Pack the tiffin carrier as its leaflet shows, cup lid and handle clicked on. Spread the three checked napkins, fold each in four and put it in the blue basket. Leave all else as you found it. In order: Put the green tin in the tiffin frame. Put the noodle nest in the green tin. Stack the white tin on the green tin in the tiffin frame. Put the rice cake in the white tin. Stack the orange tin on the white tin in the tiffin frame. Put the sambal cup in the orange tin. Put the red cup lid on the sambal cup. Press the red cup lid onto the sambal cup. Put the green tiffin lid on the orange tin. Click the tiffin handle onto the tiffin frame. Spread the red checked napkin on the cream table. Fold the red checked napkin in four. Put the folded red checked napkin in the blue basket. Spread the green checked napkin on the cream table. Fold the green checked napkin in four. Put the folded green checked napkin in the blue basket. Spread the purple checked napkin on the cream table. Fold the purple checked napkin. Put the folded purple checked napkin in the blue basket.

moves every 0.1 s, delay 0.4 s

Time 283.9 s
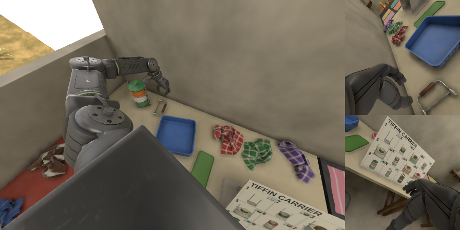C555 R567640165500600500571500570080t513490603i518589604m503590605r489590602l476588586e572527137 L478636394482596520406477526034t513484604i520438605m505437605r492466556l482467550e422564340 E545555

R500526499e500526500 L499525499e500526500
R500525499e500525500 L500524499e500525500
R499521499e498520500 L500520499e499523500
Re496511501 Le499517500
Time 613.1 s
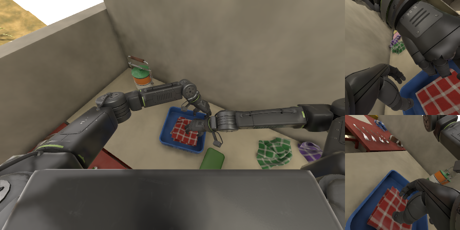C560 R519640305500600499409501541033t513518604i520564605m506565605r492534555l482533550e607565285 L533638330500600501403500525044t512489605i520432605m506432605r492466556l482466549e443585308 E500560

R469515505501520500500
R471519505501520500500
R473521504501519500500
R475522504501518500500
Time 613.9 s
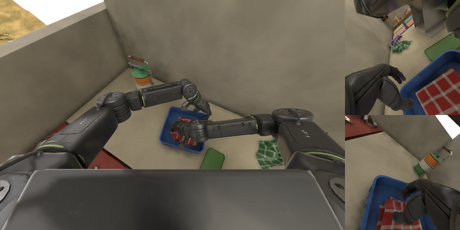C560 R499650309500600500437501578036t512515604i520564605m506564605r492534556l482533550e588589291 L533637330500600501403500525044t512489605i520432605m506432605r492466556l482466549e444585308 E500560

R499525499e493509496
R500517499
R500510498
hold
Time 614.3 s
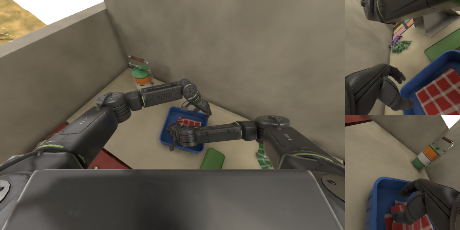C560 R494659310499600500446500584036t513515604i520564605m506564605r492534556l482533550e581597289 L533637330500600501403500525044t512489605i520432605m506432605r492466556l482466549e444585308 E500560

hold
hold
hold
R499502499
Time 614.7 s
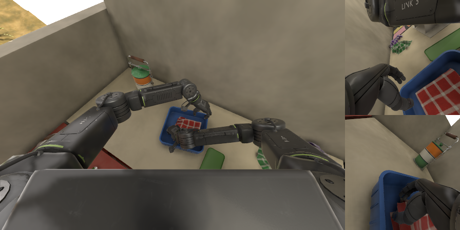C560 R494664310499600500446499584036t512515604i520564605m506564605r492534556l482533550e580598289 L533637330500600501403500525044t512489605i520432605m506432605r492466556l482466549e444585308 E500560

R499504500
R499505499
hold
R500502499
hold
R500501499
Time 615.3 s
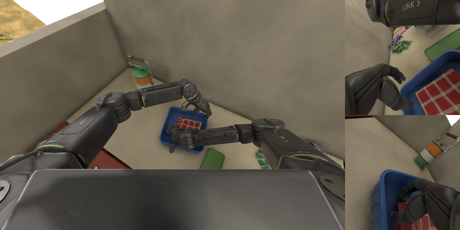C560 R494665310499600500446499584036t512515604i520564605m506564605r492534556l482533550e580599288 L533637330500600501403500525044t512489605i520432605m506432605r492466556l482466549e444585308 E500560

R499501499
hold
hold
R500501499
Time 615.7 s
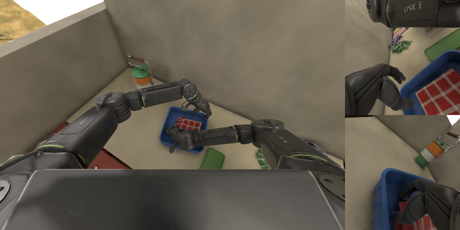C560 R494666310499600500446499584036t512515604i520564605m506563605r492534556l482533550e580599288 L533637330500600501403500525044t512489605i520432605m506432605r492466556l482466549e444585308 E500560

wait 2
R500501499500497499500t500504500i500498500m500499500
R500501499500493500500t501511498i500495499m500495499r500500498l500500499
R500501499500490500500t501517497i499492499m499492498l500500498
R500501500500489500500t501517496i499491498m499491498r500500497l501500498
R500500499500489500500t501513497i499493499m500493499l501500498
R500500499500489500500t501508498i500494499m500494499r500500498l501500498
R499499499501489500500t500505499i500495499m500496499r500500498
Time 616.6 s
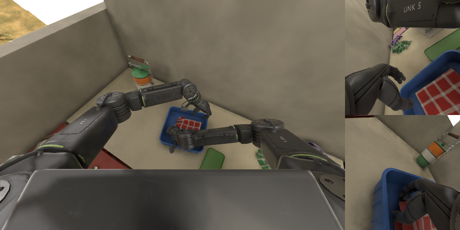C560 R494666310500600500442500582027t513521604i520560605m506561605r492534555l482533550e580598289 L533637330500600501403500525044t512489605i520432605m506432605r492466556l482466549e444585308 E500560

R500500499500489500500t500504499i500495499m500496499r500500498l500500498
R500499500500492500500t500501500i500498500m500498500r500500498l500500498
R500499500t500497502i500500501m500500501r500500498
Rt499494503i500502502m500501502r500500498l500500498
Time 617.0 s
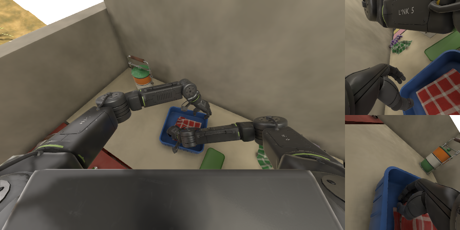C560 R494666310500600500432500574002t514536600i519551603m505552603r492534552l483533547e581595290 L533637330500600501403500525044t512489605i520432605m506432605r492466556l482466549e444585308 E500560

Rr500501498l500501499
Rt499495502r500501499
R499500499i501501500r500501501l500501501
Rt500497501r500500502l500500502
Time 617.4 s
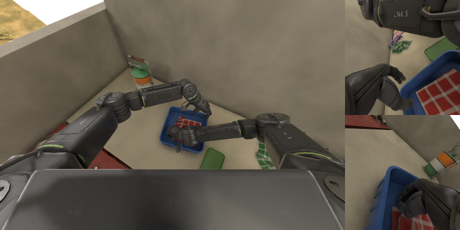C560 R494666310500600500426499568000t514537601i519549604m505550603r492534550l482533545e582594291 L533637330500600501403500525044t512489605i520432605m506432605r492466556l482466549e444585308 E500560

Rm500500501r500500503l500499502
Rt500497501l500499502
Ri500500501m500501501r500500502l500499502
Rr500500502
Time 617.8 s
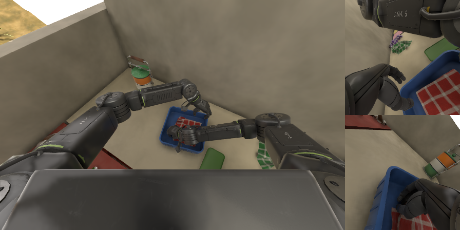C560 R494666310499600500426499568005t513532603i519550605m505550604r492535549l482534545e582594292 L533637330500600501403500525044t512489605i520432605m506432605r492466556l482466549e444585308 E500560

R500499499
R500496499l501500501
R499491499
R499484499m500499500r500499501e502490506
R499476499l500500501
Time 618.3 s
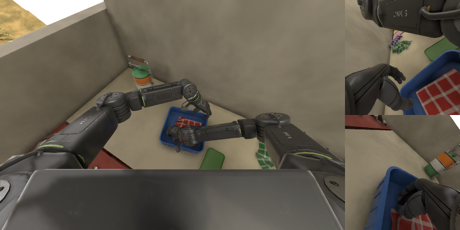C560 R494666310499600500426499568008t513530604i520550605m505551605r492534553l482533548e582594292 L533637330500600501403500525044t512489605i520432605m506432605r492466556l482466549e444585308 E500560

R499468499
R500462499
R500458499t500497501i500502500m500503500r500500501l500500501
R499458499t500494500i500505500m500506500e505479511
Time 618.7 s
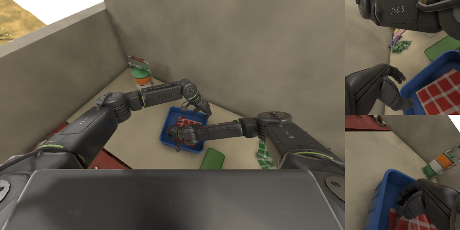C560 R494662310499600500426499568009t513529604i520550605m505550605r492534554l482533549e583591293 L533638330500600501403500525044t512489605i520432605m506432605r492466556l482466549e444585308 E500560

R499466499
Rm500503500
hold
hold
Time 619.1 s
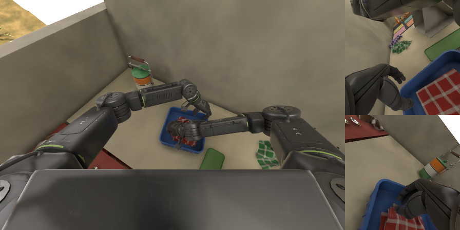C560 R494648310499600501426499568013t513527605i520552605m505553605r492534555l482533550e585585295 L533638330500600501403500525044t512489605i520432605m506432605r492466556l482466549e444585308 E500560

hold
R501490500t500496501i500504500m500504500 L495497501500497500500t500503500i500497500m500497500
R504479501t500490501i500510500m500509500 L490493503500494500500
R507464503m500509500 L482489507500489500500t500503500
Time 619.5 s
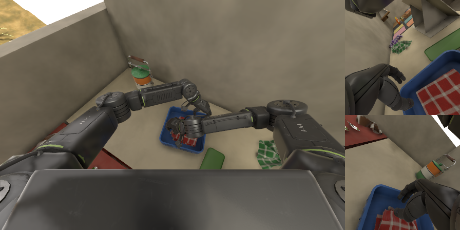C560 R494643310499600500426499568019t513523604i520555605m505556605r492534555l482533550e586583297 L533637330500600501403500525044t512489605i520432605m506432605r492466556l482466549e444585308 E500560

R509454505t500499500i500501500m500501500 L477486510500486500500
R514449506t500497500i500502500m500502500e516463504 L474484512500483500500
R520450508500501499500t500493500i500507500m500507500 L473483513500482500500
R530455511499502499500 L472483512500482500500
R537460514499503500500 L472484512500482500500
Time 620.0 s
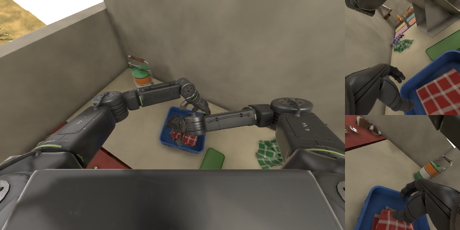C560 R496636311499600500426499568036t513515605i520564605m505564605r492534555l482533550e589577298 L529635331500600501401500517049t512491605i520430605m506429605r492466556l482466549e438584308 E500560

R542464516500503500500 L472484512500482500500
R544465516500504500500 L473484512500482500500
R545466516500504500500 L473483512500482500500
R545466516500504500500 L473484511499482500500
